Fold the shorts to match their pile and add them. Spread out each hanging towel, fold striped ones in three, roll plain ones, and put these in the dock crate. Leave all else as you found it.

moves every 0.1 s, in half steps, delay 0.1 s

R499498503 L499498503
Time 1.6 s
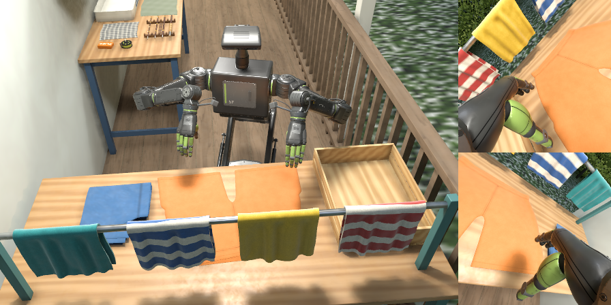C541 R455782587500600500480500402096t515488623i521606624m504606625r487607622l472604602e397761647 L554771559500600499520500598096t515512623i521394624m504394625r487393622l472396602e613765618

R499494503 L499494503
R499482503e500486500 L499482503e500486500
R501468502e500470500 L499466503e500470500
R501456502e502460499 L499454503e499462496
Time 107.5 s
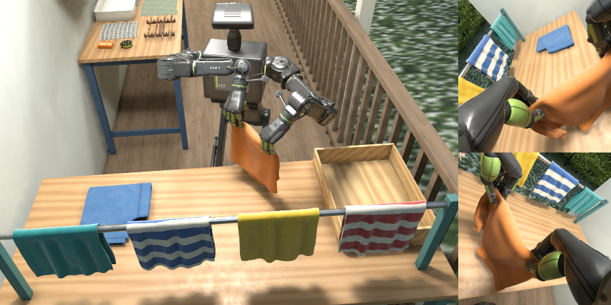C541 R496754581506600497458500409001t518536625i522554627m503551627r487548622l472549610e422706616 L519754542496600507591500542002t520466625i522446627m502451626r488453622l473451609e577752586

B555467431
B554467433
B553469435
B551471438
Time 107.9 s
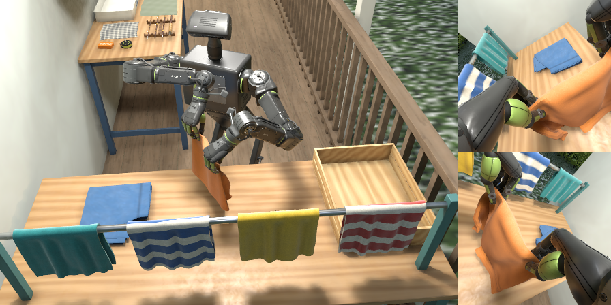C541 R449754564505600496438500421001t518536625i522554627m503551627r487548622l472549610e389706614 L462754520498600507598500521001t521465625i522446627m502452626r488453622l473451609e535752553

B546473443
B541476449
B536479456
L504494507498500501500 B531482462
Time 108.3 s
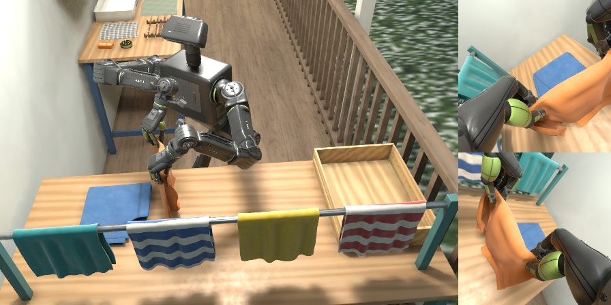C541 R418754558505600495428500431001t518536625i522554627m503551627r487548622l472549610e365706617 L425754513499600507600500506001t521465625i522446627m502452626r488453622l473451609e499752533

B524487471
B518491479
B510495489
hold
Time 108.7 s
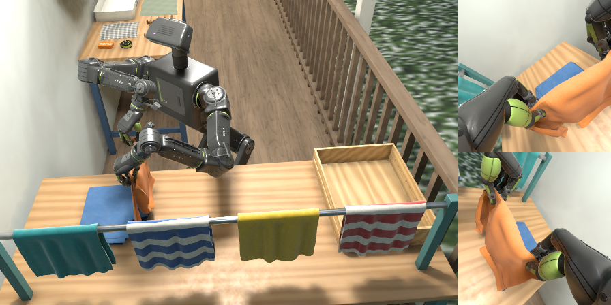C541 R400754557504600495422500437001t518536625i522554627m503551627r487548622l472549610e354706619 L403754511500600507600500498001t522465625i522446627m502452626r488453622l473451609e482752527

hold
B500500500
hold
hold
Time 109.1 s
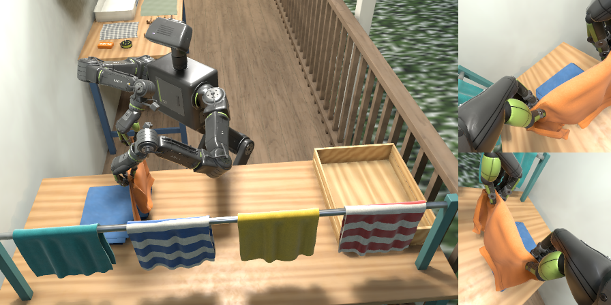C541 R401753557504600495422500437001t518536625i522554627m503551627r487548622l472549610e354706619 L404753512500600507600501498001t522465625i522446627m502452626r488453622l473451609e482752527

hold
hold
hold
hold
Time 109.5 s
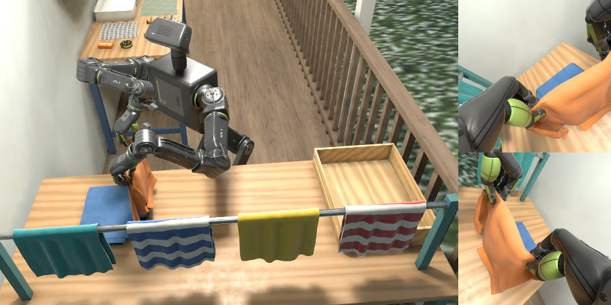C541 R400754557504600495422500437001t518536625i522554627m503551627r487548622l472549610e354706619 L403754511500600507600500498001t522465625i522446627m502452626r488453622l473451609e482752527

hold
hold
hold
hold
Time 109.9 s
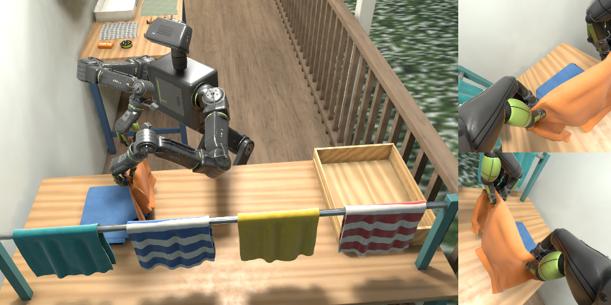C541 R400754557504600495422500437001t518536625i522554627m503551627r487548622l472549610e354706619 L403754511500600507600500498001t522465625i522446627m502452626r488453622l473451609e482752527

hold
hold
hold
hold
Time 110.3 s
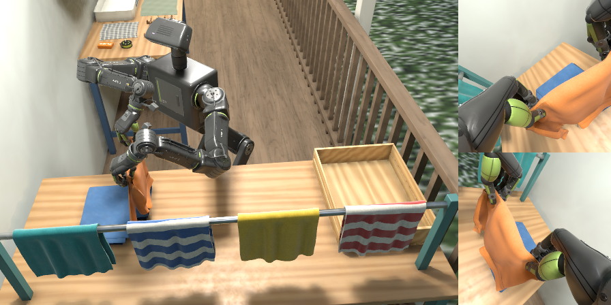C541 R400754557504600495422500437001t518536625i522554627m503551627r487548622l472549610e354706619 L403754511500600507600500498001t522465625i522446627m502452626r488453622l473451609e482752527

hold
hold
hold
hold
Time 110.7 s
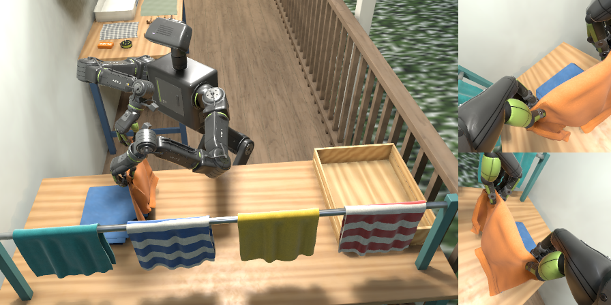C541 R400754557504600495422500437001t518536625i522554627m503551627r487548622l472549610e354706619 L403754511500600507600500498001t522465625i522446627m502452626r488453622l473451609e482752527

hold
hold
hold
hold
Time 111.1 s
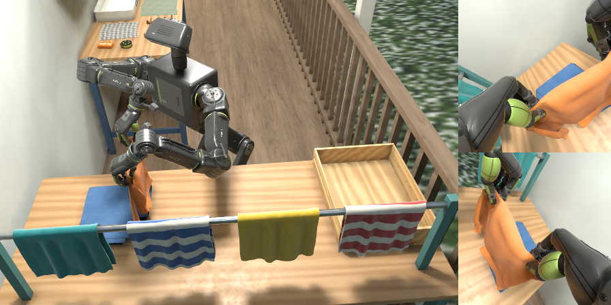C541 R400754557504600495422500437001t518536625i522554627m503551627r487548622l472549610e354706619 L403754511500600507600500498001t522465625i522446627m502452626r488453622l473451609e482752527

hold
hold
hold
hold
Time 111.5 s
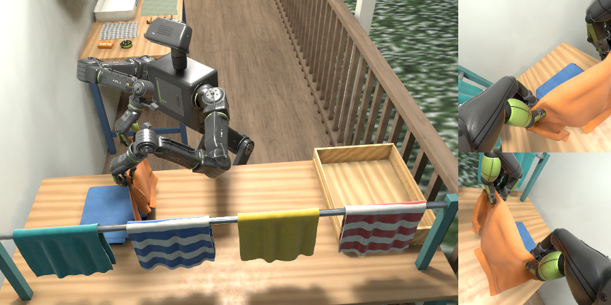C541 R400754557504600495422500437001t518536625i522554627m503551627r487548622l472549610e354706619 L403754511500600507600500498001t522465625i522446627m502452626r488453622l473451609e482752527

hold
hold
hold
hold
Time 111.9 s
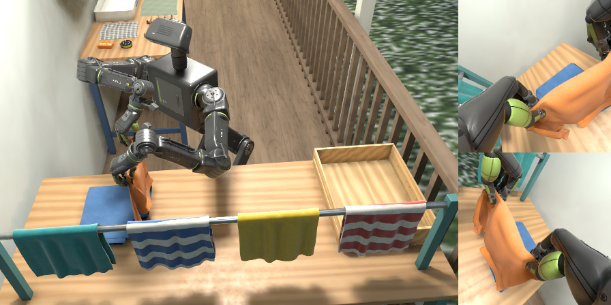C541 R400754557504600495422500437001t518536625i522554627m503551627r487548622l472549610e354706619 L403754511500600507600500498001t522465625i522446627m502452626r488453622l473451609e482752527

hold
hold
hold
hold
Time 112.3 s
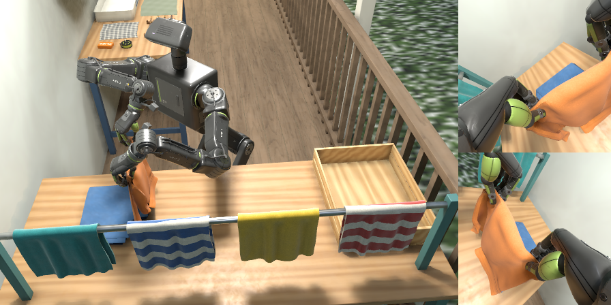C541 R400754557504600495422500437001t518536625i522554627m503551627r487548622l472549610e354706619 L403754511500600507600500498001t522465625i522447627m502452625r488453622l473451609e482752527

hold
hold
hold
hold
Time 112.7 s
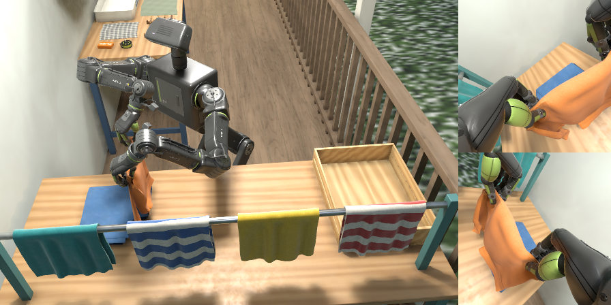C541 R400754557504600495422500437001t518536625i522554627m503551627r487548622l472549610e354706619 L403754511500600507600500498001t522465625i522447627m502452625r488453622l473451609e482752527

hold
hold
hold
hold
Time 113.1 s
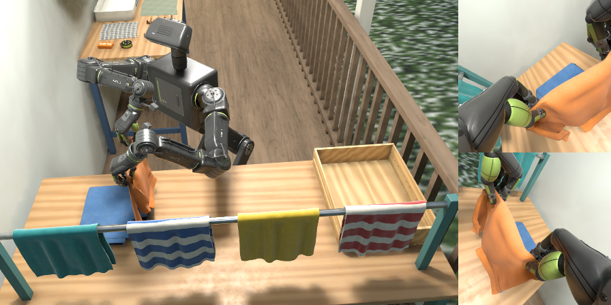C541 R400754557504600495422500437001t518536625i522554627m503551627r487548622l472549610e354706619 L403754511500600507600500498001t522465625i522446627m502452625r488453622l473451609e482752527

hold
hold
hold
hold
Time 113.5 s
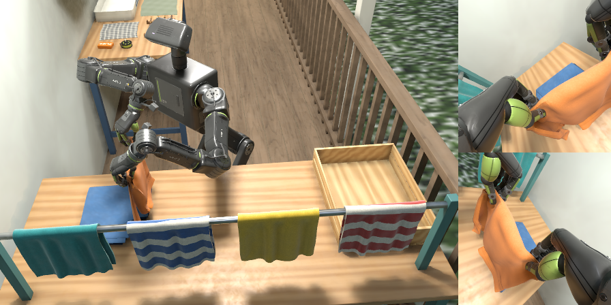C541 R400754557504600495422500437001t518536625i522554627m503551627r487548622l472549610e354706619 L403754511500600507600500498001t522465625i522446627m502452625r488453622l473451609e482752527

hold
hold
hold
hold
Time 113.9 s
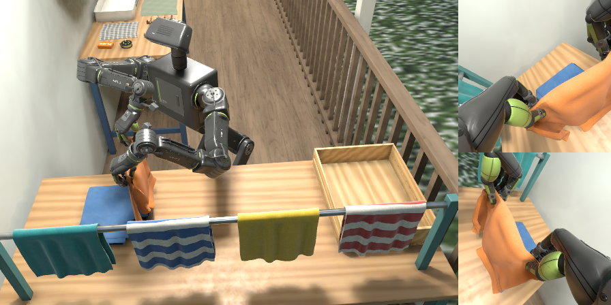C541 R400754557504600495422500437001t518536625i522554627m503551627r487548622l472549610e354706619 L403754511500600507600500498001t522465625i522446627m502452625r488453622l473451609e482752527

hold
hold
hold
hold
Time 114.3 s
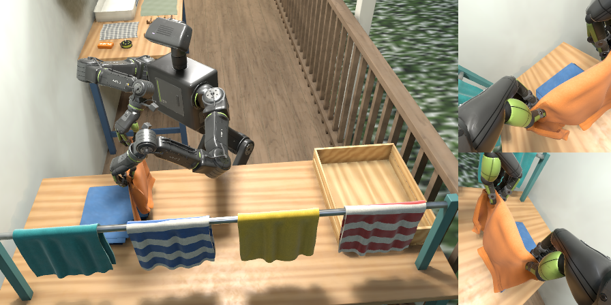C541 R400754557504600495422500437001t518536625i522554627m503551627r487548622l472549610e354706619 L403754511500600507600500498001t522465625i522446627m502452625r488453622l473451609e482752527

hold
hold
R499506504500502500500 L499504504
R497516505500504500500 L497514505
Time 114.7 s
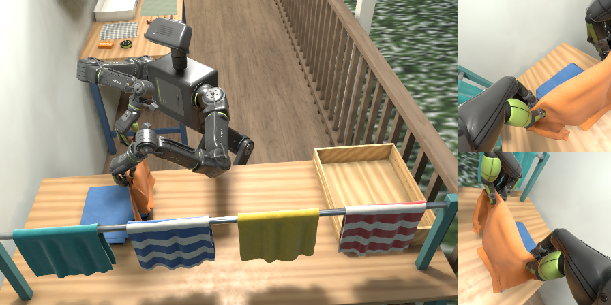C541 R400754557504600495422500437001t518536625i522554627m503551627r487548622l472549610e354707619 L403754512500600507600500498001t522465625i522446627m502452625r488453622l473451609e482752527

R497526505500504500500 L495524504
R495532504497506499500 L492532502500502500500
R493536504497506499500 L490536503
R490536503500506500500 L489534504
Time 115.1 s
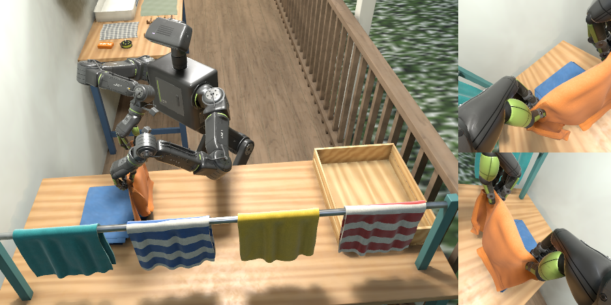C541 R399761557504600494420500440001t518536625i522554627m503551627r487548622l472549610e353710618 L402760512500600507600501497001t522465625i522446627m502452625r488453622l473451609e483756528

R486536502 L484534503
R484534503500504500500 L482534503500502500500
R482532503500506500500 L482532502
R480532502500506500500 L482530502
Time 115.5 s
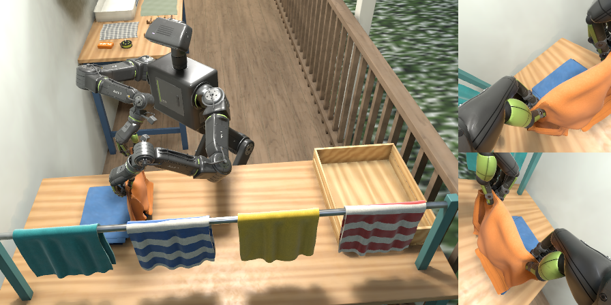C541 R396769557504600494418500443001t517536625i522554627m503551627r487548622l472549610e351715618 L399768512500600507600500496001t522465625i522446627m502452625r488453622l473451609e481760529

R478532503498506501500 L482532502498502501500
R478530503498506501500e492512502 L480530502
R477530501500508500500 L478530503500502500500
R475530501500508500500 L475528501
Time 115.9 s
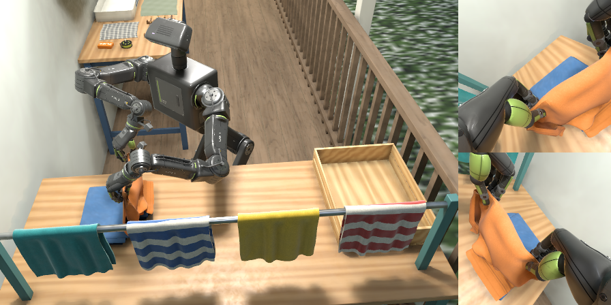C541 R391776557503600494415500447001t517536625i522554627m503551627r487549622l472549610e349718618 L394776511500600507600501495001t522465625i522446627m502452625r488453622l473451609e479763529

R475528501500508500500 L475528501499502498500
R475528501500506500500 L473528502
R473528502499506498500 L473528502
R471526503499506498500 L473526502499502498500
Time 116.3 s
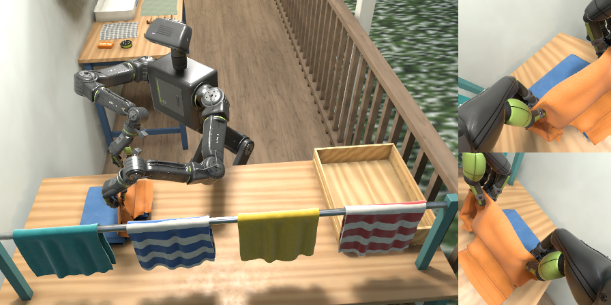C541 R386783557503600494413500451002t517536625i522554627m503551627r487549622l472549610e346722619 L388783511501600507600500494001t522465625i522446627m502452625r488453622l473451609e474765530

R471524501501506497500 L471524503
R471524501502506499500 L469524501
R469524501500506500500 L471524501499500498500
R469524501499504498500 L471524501
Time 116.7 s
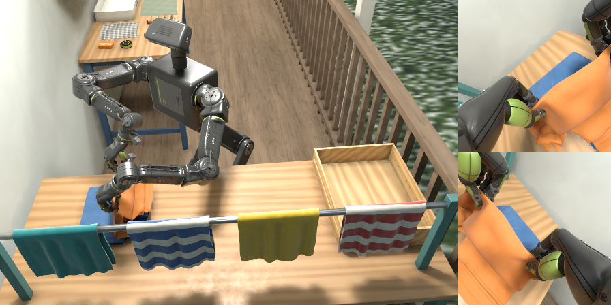C541 R380789556504600495411501455002t517536625i522554627m503551627r487549622l472549610e343726621 L382789511502600507600498493001t522465625i522446627m502452625r488453622l473451609e468766532

R469524501499504498500e487512510 L469522501497502499500
R471524501501506497500e492508507 L471524503
R471522501e490516507 L471522501499502498500
R471524501499504498500e487520510 L471524501
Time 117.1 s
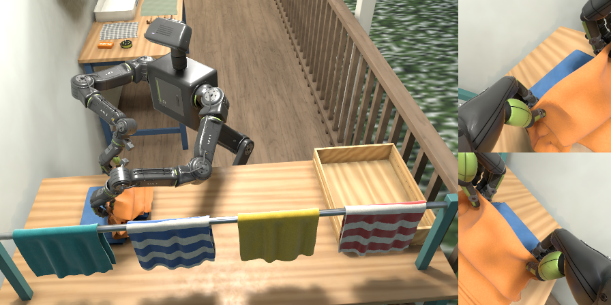C541 R373795556506600495409503459002t517536625i522554627m503551627r487549622l472549610e340729623 L376795510504600506600497492001t522465625i522446627m502453625r488453622l473451609e462767533

R469524501499504498500e488516510 L469522501499500498500
R467524502502504499500e490512509 L469524501
R469522501502504499500 L467520502497502499500
R469522501499506498500 L471522501
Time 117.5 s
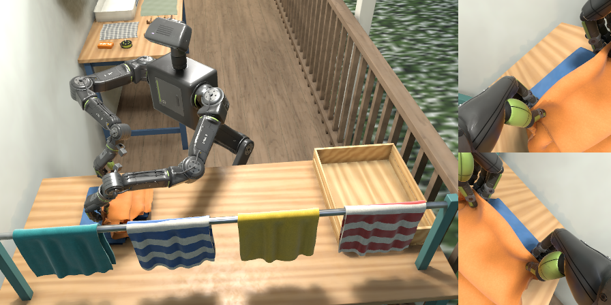C541 R365801556507600496408505461002t517536625i522554627m503551627r487549622l472549610e338732625 L368801510506600506599495491001t522465625i522446627m502453625r488453622l473451609e454767535

R469522501499506498500 L471522501499500498500
R469524501499504498500 L471524501499500498500
R471524501501504497500 L470522503499502498500
R471524501501504497500 L471524503499502496500
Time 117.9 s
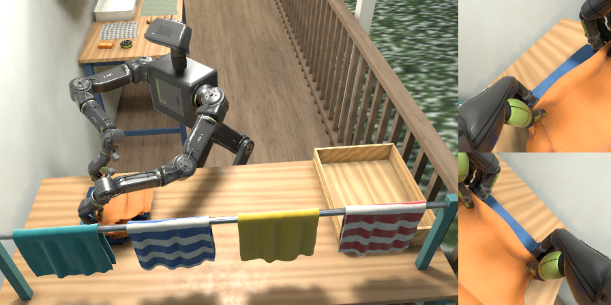C541 R360806555509600495407506464002t517536625i522554627m503551627r487549622l472549610e336736628 L362806509507600506599494490001t522465625i522446627m502453625r488453622l473451609e446765539

R471526501501504497500 L471524501499500496500
R473524500501504496500 L473524500
R477520501 L477520501497500499500
R484516501499504498500 L486514502497500497500
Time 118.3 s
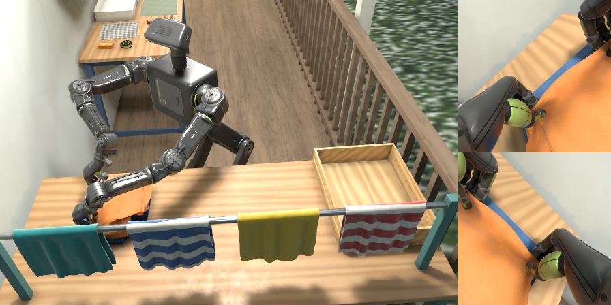C541 R354812555511599496406510467002t517536625i522554627m503552627r487549622l472549610e334739629 L356811509509599506599491489001t522465625i522446627m502452625r488453622l473451609e436761543

R492510502 L495510504
hold
hold
R494502500501500502500 L496506501501500504500
